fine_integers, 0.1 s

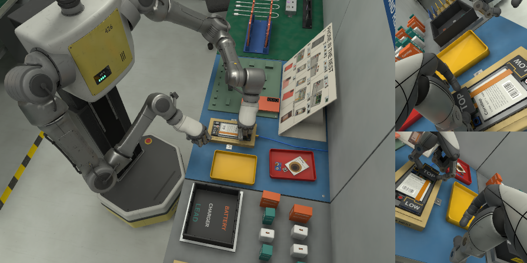R 441 42 875, 11 2 -99, 98 15 11, 9, tips 17 33 122, 18 69 123, 7 47 80, -11 43 71. L 558 187 842, -1 2 -100, -36 93 2, 26, tips 15 -21 122, 17 -79 124, 7 -48 68, -11 -47 60. Base. Camera 821 -462 1860, -34 45 -82, 84 53 -6
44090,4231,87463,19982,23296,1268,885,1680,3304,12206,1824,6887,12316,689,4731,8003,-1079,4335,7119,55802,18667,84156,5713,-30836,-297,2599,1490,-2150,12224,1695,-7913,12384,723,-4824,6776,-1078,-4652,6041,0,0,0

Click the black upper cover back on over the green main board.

44093,4231,87459,19984,23296,1264,906,1652,3289,12211,1815,6898,12320,680,4767,7995,-1079,4345,7100,55862,18658,83848,5714,-30838,-294,1120,1538,-3389,11930,1870,-6662,11979,720,-4826,6768,-1076,-4648,6095,25,5,1
